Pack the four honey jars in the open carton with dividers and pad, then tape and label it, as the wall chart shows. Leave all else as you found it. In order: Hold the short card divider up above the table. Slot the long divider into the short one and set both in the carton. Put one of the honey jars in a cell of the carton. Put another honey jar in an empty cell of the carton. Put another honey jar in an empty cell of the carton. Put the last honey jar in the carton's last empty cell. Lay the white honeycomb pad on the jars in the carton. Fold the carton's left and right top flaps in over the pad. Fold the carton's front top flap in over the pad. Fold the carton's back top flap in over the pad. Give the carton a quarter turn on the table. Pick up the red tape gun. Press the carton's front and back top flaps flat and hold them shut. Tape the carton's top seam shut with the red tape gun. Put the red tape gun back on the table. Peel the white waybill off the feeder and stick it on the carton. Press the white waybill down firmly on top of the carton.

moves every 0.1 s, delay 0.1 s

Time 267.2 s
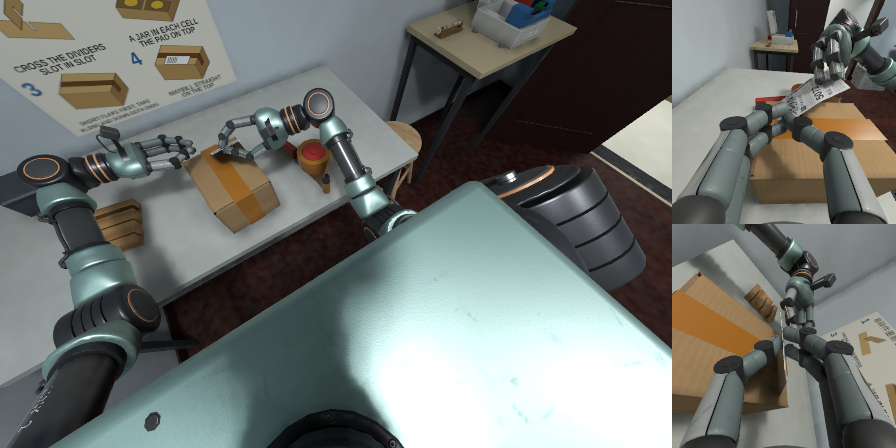C565 R440603343406521473468417546000t500492645i512506645m488506647e536622297 L414606346578524558560500420000t500506644i512497646m488497646e415603248

R506512492 L523505509500498500500
R504511494 L521504507500498500500
R502507496 L515503505
R502505498 L510501503
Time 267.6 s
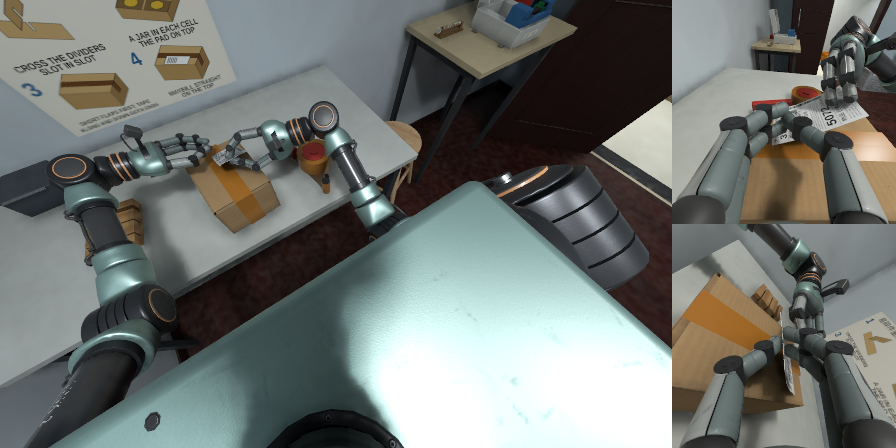C565 R442608340406521473468417546000t500492645i512506645m488506647e538624294 L422608350576524560562500422000t500506644i512497646m488497646e421606248

R501502499
L502499500
hold
hold
hold
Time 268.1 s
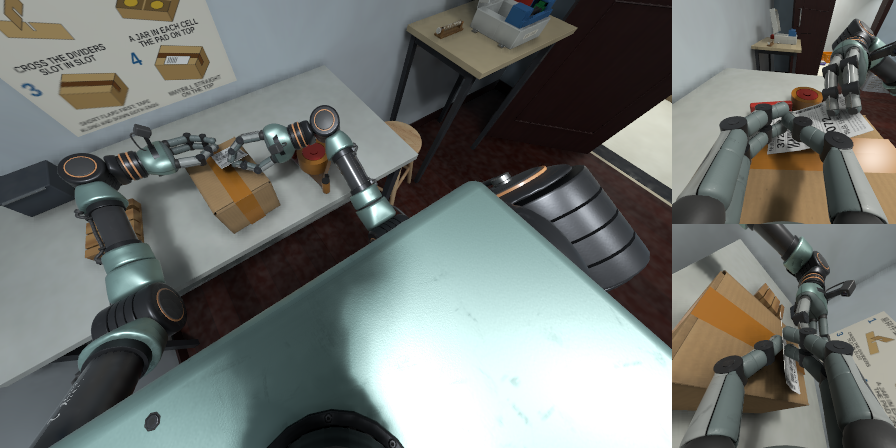C565 R442609340406521472468417546000t500492645i512506645m488506647e538624294 L424609351576524560562500422000t500506644i512497646m488497646e422607249

L504502500
L508505502
L511508504
L512510505
L508511503
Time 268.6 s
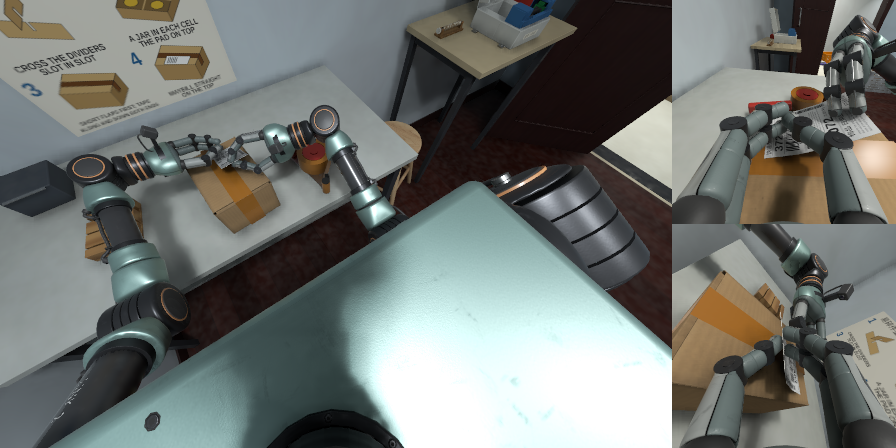C565 R442609340406521472468417546000t500492645i512506645m488506647e538624294 L426611352576524560562500422000t500506644i512497646m488497646e424607249

L503509501
L501506499
L500503499
Rt500505497
